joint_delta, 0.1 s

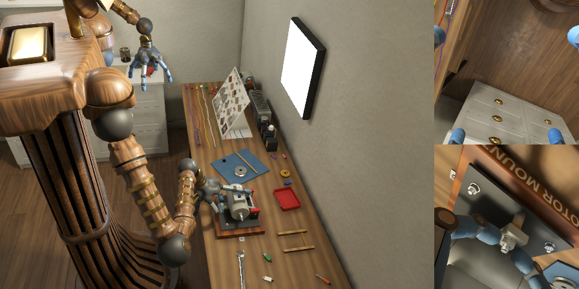R joints 76 46 -136 128 -3 -90 -1, 485 -194 913, 51 -18 -84, 32 95 0, 25, tips 0 -22 163, 143 0 160, 0 22 163, -146 0 157. L joints 107 124 -111 139 100 -52 83, 329 529 1215, 0 0 -100, -49 -87 0, 195, tips 0 110 179, 110 0 179, 0 -110 179, -110 0 179. Torso joints 534. Base. Camera 71 -1170 2166, 28 71 -64, 94 -34 2

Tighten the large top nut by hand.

R500500500500500500500491t500505500i503500497m500495500r500500500 B500500500
